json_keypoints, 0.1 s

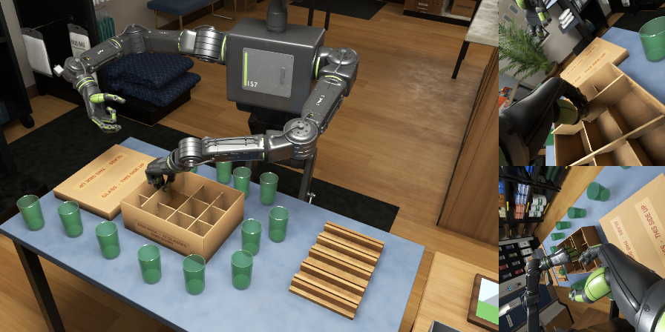R 373 -392 294, 2 100 0, 57 -1 -82, 64, tips 15 7 125, 24 86 125, 6 86 125, -10 40 66, -22 39 59. L 450 -214 120, 1 -11 -99, 25 96 -10, 0, tips 15 -40 125, 24 -55 125, 6 -52 125, -10 -43 56, -22 -42 51. Base. Camera 1361 344 981, -77 -24 -60, -32 95 3
{"right": {"points": [370.3, -511.5, 293.5, 349.0, -391.2, 328.4, 396.6, -391.9, 259.7], "thumb": [15.1, 7.5, 124.6], "index": [23.7, 86.1, 125.4], "middle": [6.2, 86.2, 125.2], "ring": [-9.8, 40.1, 65.8], "little": [-21.5, 39.2, 59.4]}, "left": {"points": [448.5, -201.2, 239.0, 452.7, -204.7, 118.7, 447.7, -223.9, 120.8], "thumb": [15.3, -40.2, 124.8], "index": [24.0, -54.5, 125.3], "middle": [6.2, -52.5, 125.3], "ring": [-9.9, -43.2, 55.6], "little": [-21.9, -41.7, 51.0]}, "base": [0.0, 0.0, 0.000]}

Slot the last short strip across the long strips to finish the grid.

{"right": {"points": [370.3, -511.7, 293.5, 348.8, -391.4, 328.7, 396.6, -392.0, 259.6], "thumb": [15.2, 7.3, 124.6], "index": [23.7, 86.0, 125.4], "middle": [6.2, 86.5, 125.2], "ring": [-9.8, 40.1, 65.9], "little": [-21.3, 39.3, 59.4]}, "left": {"points": [448.3, -201.9, 218.4, 452.7, -205.1, 98.1, 447.7, -224.8, 100.1], "thumb": [15.5, -52.9, 120.5], "index": [22.7, -48.9, 123.2], "middle": [5.5, -44.4, 121.3], "ring": [-10.1, -43.5, 55.4], "little": [-21.5, -41.7, 51.0]}, "base": [0.0, 0.1, 0.000]}
